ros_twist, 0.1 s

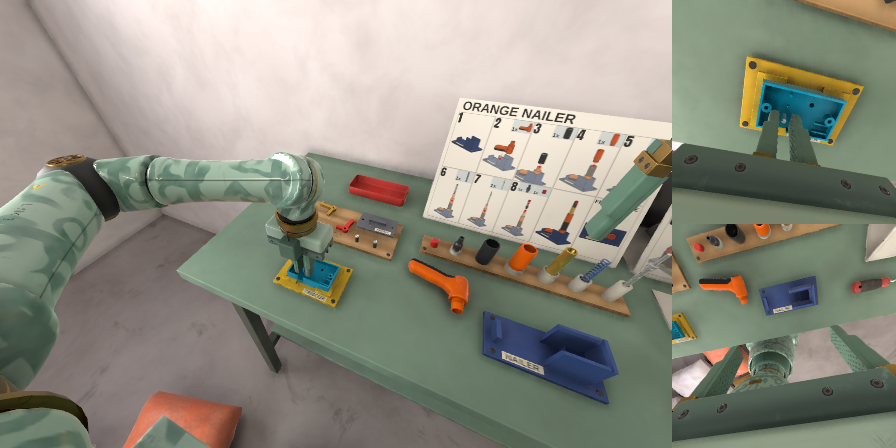R 469 -200 279, -1 -1 -100, 0 -100 1, 110. L 453 215 37, -1 1 -100, 0 -100 -1, 12. Base. Head 24 43. Camera 200 33 449, 67 29 -69, 40 -92 0

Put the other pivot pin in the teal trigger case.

right_twist: {linear: {x: 0.000, y: 0.000, z: 0.000}, angular: {x: 0.00, y: 0.00, z: 0.00}}
right_gripper: {position: 0.110}
left_twist: {linear: {x: 0.006, y: 0.000, z: 0.051}, angular: {x: 0.00, y: 0.00, z: 0.00}}
left_gripper: {position: 0.019}
cmd_vel: {linear: {x: 0.000, y: 0.000}, angular: {z: 0.00}}
head: {pan: 0.00, tilt: 0.00}
